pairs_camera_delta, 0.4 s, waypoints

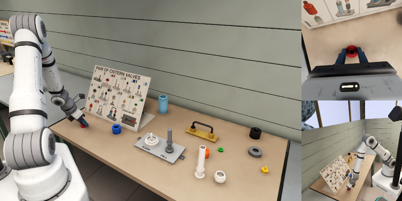R -379 127 1164, 29 64 71, 75 30 -59, 36. Base. Camera 679, -3 -88 -48

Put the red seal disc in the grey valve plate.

position x=+0 y=+2 z=+1 rotation rx=+0.0 ry=+0.1 rz=+0.2 grip=-22
